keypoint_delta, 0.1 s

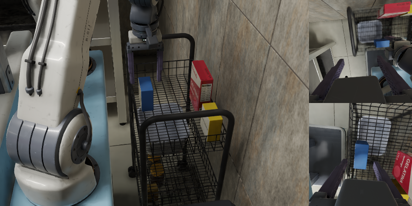R -26 531 785, 0 100 0, 99 0 15, 64. L -31 341 915, 0 100 0, 15 0 -99, 80. Camera 1129, 0 62 78, 100 0 0

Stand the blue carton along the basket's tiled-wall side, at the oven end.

R499516510500500500500500500 L500500500
